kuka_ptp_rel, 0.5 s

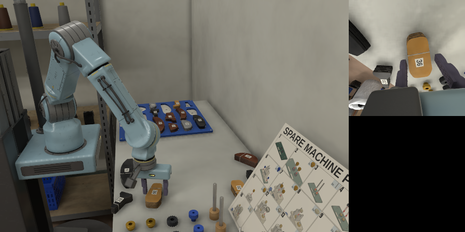R joints 66 43 22 110 -37 38 -109, 370 -374 808, 0 0 -100, 96 -29 0, 54. Torso joints 469. Base. Camera 350 -1164 1367, 13 92 -37, 99 -15 -3

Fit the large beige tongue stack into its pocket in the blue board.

PTP_REL {A1 -0.09, A2 0.23, A3 -0.10, A4 0.00, A5 -0.08, A6 -0.23, A7 0.16}
GRIP(35.6)
